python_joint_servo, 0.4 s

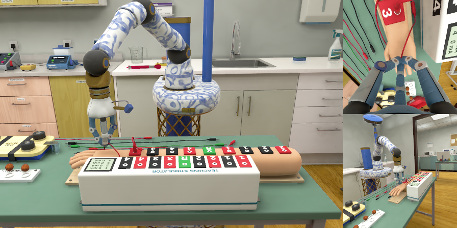R joints 30 51 8 72 -7 57 21, 581 -248 928, 1 1 -100, 74 -67 0, 0, tips 0 -3 148, 5 5 148, -6 5 147. Torso joints 582. Base. Camera 1352 -22 1297, -94 -1 -34, -1 100 -2
arm.servo_j([0.526, 0.895, 0.135, 1.257, -0.115, 0.995, 0.358])
arm.gripper.move(0.000)
arm.move_thumb(0.000, -0.003, 0.148)
arm.move_index(0.005, 0.005, 0.148)
arm.move_middle(-0.006, 0.005, 0.147)
torso.move(0.582)
base.move(0.000, 0.000, 0.000)

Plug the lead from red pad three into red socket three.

arm.servo_j([0.537, 0.925, 0.065, 1.177, -0.054, 1.034, 0.555])
arm.gripper.move(0.019)
arm.move_thumb(0.000, 0.015, 0.137)
arm.move_index(-0.017, -0.010, 0.130)
arm.move_middle(0.015, -0.009, 0.131)
